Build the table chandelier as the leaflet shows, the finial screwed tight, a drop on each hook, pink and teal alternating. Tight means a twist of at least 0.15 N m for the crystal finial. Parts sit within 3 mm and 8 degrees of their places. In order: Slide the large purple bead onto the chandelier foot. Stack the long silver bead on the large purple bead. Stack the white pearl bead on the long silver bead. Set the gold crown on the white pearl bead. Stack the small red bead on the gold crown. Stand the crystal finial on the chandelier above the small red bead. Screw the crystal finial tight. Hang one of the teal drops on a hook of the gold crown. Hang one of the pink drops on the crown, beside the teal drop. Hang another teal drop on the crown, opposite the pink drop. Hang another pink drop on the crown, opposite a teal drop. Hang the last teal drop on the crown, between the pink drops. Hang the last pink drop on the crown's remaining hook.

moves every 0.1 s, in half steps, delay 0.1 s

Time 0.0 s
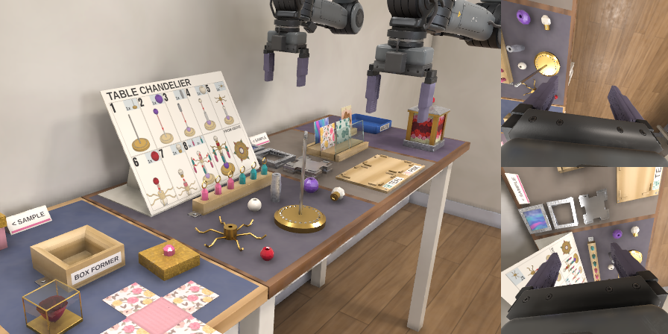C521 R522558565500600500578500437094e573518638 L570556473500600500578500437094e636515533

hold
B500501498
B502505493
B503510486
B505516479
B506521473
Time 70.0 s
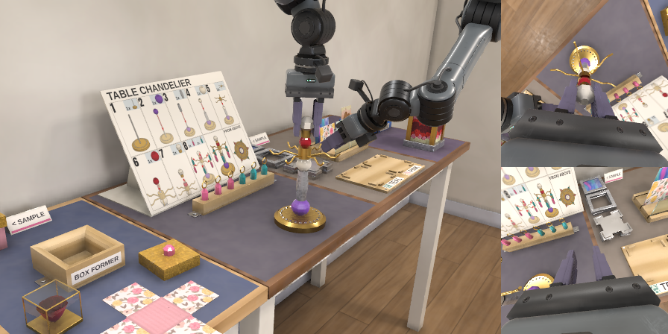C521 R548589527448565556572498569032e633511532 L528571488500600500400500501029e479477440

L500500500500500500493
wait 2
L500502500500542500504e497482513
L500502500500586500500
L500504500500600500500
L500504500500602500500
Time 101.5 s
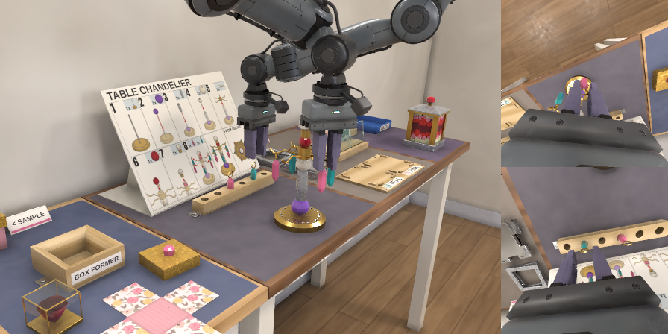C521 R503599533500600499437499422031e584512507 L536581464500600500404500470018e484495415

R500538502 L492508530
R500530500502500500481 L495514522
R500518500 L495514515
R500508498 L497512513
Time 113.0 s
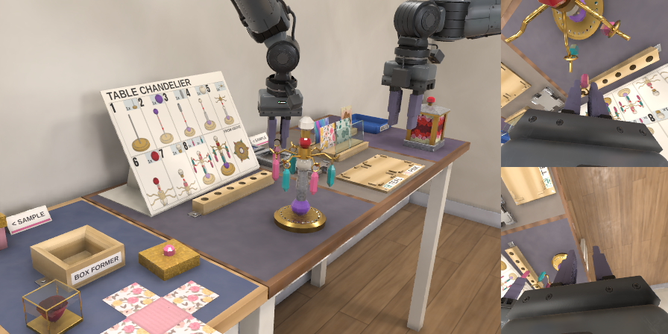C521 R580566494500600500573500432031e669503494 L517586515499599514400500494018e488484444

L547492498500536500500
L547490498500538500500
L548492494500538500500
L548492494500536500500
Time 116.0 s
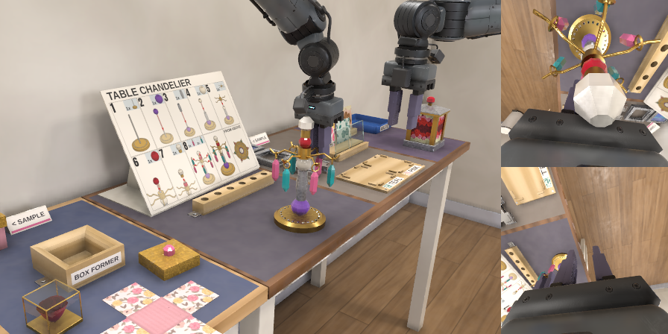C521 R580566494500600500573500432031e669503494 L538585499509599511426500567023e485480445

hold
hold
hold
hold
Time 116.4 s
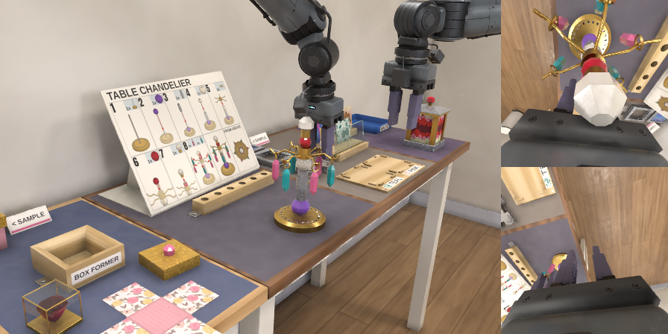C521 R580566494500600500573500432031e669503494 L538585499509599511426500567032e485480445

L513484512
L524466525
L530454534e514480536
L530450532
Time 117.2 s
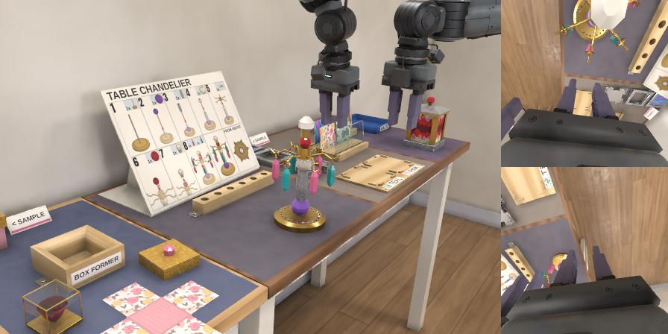C521 R580566494500600500573500432031e669503495 L547569509509599511426499567032e489475454

L506480507
hold
hold
hold
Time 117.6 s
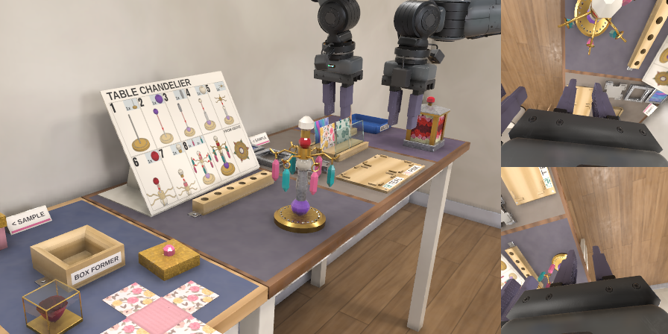C521 R580566494500600500573500432031e669503494 L548565510509599511426499567032e490473456

hold
hold
hold
hold
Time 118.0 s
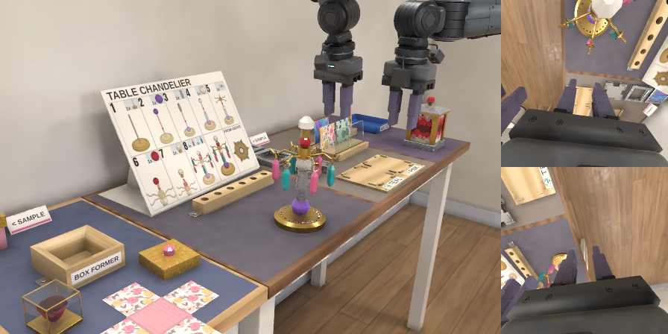C521 R580566494500600500573500432031e669503494 L548565510509599511426500567032e490473456

hold
hold
hold
hold
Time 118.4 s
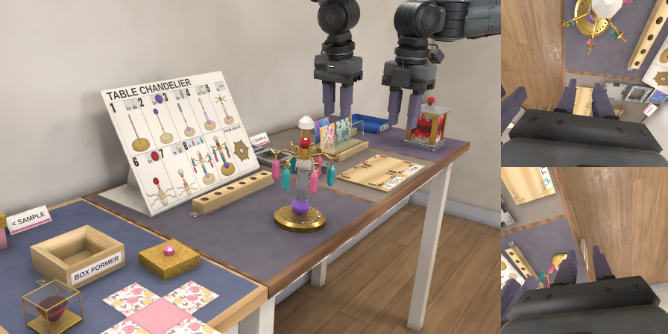C521 R580566494500600500573500432031e669503494 L548565510509599511426500567032e490473456

done
